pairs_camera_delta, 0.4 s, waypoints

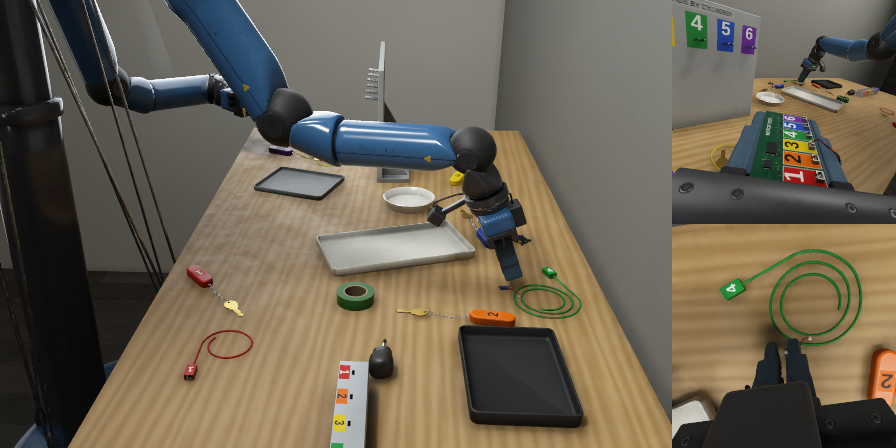R 292 75 1209, 37 85 39, 0 42 -91, 10. L -170 -289 1761, 70 30 -65, -72 30 -63, 37. Base. Camera 617, -1 -91 -42

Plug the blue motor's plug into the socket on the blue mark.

R: position x=+4 y=+6 z=+3 rotation rx=-0.1 ry=-0.1 rz=+0.3 | L: position x=+0 y=+0 z=+0 rotation rx=+0.0 ry=-0.4 rz=+0.0 grip=-11 | base forward=+0 left=+0 turn_left=+0.0
